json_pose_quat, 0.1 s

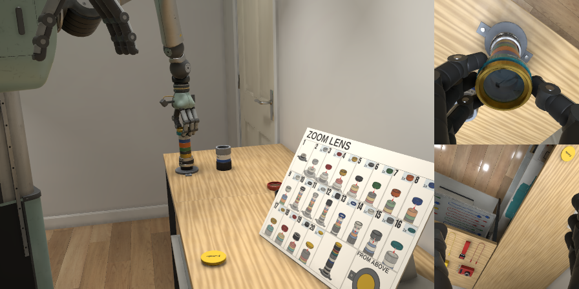R 515 45 1348, 0 0 -100, 0 100 0, 126, tips 0 -75 145, 23 74 147, 0 74 147, -23 74 147. L -133 680 1009, 1 -1 -100, -100 4 -1, 49, tips 0 31 144, 23 -28 146, 0 -36 146, -23 -25 145. Base. Camera 1231 -270 1363, -75 61 -24, 64 77 -5
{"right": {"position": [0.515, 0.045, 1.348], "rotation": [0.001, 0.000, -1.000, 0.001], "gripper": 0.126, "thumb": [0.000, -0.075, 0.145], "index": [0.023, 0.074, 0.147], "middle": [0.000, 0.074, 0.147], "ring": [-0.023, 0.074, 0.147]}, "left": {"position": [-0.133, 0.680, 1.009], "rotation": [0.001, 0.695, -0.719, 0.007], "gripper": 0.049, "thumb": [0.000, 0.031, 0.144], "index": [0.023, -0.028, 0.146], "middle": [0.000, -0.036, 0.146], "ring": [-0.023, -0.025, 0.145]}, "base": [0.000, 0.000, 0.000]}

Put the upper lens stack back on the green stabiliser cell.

{"left": {"position": [-0.133, 0.679, 1.006], "rotation": [0.005, 0.752, -0.659, 0.002], "gripper": 0.034, "thumb": [0.000, 0.005, 0.135], "index": [0.023, -0.015, 0.143], "middle": [0.000, -0.018, 0.143], "ring": [-0.023, -0.014, 0.143]}}
